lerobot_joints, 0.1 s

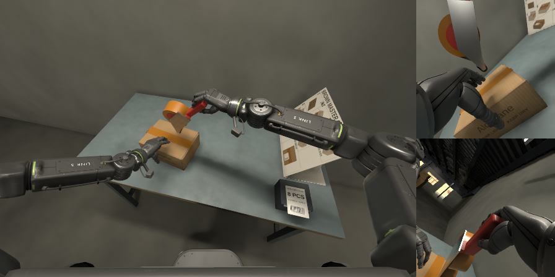R joints 71 41 -81 103 -28 4 102, 548 37 373, 34 70 -63, 25 58 78, 16, tips 9 23 104, 21 50 105, 7 52 106, -8 36 48, -18 35 43. L joints 72 61 -115 109 -27 -29 110, 526 201 144, 38 -18 -91, -83 37 -42, 81, tips 13 10 103, 17 -89 104, 3 -90 106, -11 -90 102, -23 -88 85. Torso joints 800. Base. Head 0 50. Camera 132 1 705, 64 0 -77, 0 -100 0
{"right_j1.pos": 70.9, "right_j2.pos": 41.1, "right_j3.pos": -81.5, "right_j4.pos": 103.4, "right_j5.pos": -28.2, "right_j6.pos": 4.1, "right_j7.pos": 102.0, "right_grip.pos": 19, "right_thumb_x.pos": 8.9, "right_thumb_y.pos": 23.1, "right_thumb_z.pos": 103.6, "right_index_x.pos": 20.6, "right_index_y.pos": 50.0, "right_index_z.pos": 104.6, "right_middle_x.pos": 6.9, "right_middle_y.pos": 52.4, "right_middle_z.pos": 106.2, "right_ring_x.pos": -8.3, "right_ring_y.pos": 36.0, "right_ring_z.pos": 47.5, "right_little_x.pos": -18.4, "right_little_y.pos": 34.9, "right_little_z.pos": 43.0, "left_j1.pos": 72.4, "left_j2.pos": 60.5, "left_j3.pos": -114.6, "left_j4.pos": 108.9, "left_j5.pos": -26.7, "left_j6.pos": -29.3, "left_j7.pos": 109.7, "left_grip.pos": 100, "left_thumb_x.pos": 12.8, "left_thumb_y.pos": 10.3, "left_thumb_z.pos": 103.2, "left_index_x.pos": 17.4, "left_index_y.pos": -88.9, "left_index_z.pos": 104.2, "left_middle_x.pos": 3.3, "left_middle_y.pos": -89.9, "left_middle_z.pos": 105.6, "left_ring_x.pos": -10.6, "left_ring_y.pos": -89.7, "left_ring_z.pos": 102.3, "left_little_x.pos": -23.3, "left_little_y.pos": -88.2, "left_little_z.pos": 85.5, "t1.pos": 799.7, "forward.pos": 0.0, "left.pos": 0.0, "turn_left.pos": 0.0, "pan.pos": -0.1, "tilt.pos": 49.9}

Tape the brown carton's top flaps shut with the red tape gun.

{"right_j1.pos": 69.8, "right_j2.pos": 41.1, "right_j3.pos": -80.2, "right_j4.pos": 103.5, "right_j5.pos": -28.5, "right_j6.pos": 4.2, "right_j7.pos": 101.4, "right_grip.pos": 1, "right_thumb_x.pos": 15.9, "right_thumb_y.pos": 60.1, "right_thumb_z.pos": 85.6, "right_index_x.pos": 16.6, "right_index_y.pos": 31.7, "right_index_z.pos": 95.8, "right_middle_x.pos": 4.1, "right_middle_y.pos": 32.8, "right_middle_z.pos": 95.2, "right_ring_x.pos": -8.2, "right_ring_y.pos": 35.0, "right_ring_z.pos": 47.9, "right_little_x.pos": -18.1, "right_little_y.pos": 34.9, "right_little_z.pos": 43.0, "left_j1.pos": 72.4, "left_j2.pos": 60.5, "left_j3.pos": -114.6, "left_j4.pos": 109.0, "left_j5.pos": -26.8, "left_j6.pos": -29.4, "left_j7.pos": 109.7, "left_grip.pos": 100, "left_thumb_x.pos": 12.9, "left_thumb_y.pos": 10.3, "left_thumb_z.pos": 103.2, "left_index_x.pos": 17.4, "left_index_y.pos": -88.2, "left_index_z.pos": 104.5, "left_middle_x.pos": 3.5, "left_middle_y.pos": -89.9, "left_middle_z.pos": 105.7, "left_ring_x.pos": -10.6, "left_ring_y.pos": -90.4, "left_ring_z.pos": 102.5, "left_little_x.pos": -23.3, "left_little_y.pos": -88.4, "left_little_z.pos": 85.8, "t1.pos": 799.9, "forward.pos": 0.0, "left.pos": 0.1, "turn_left.pos": 0.0, "pan.pos": -0.1, "tilt.pos": 49.9}
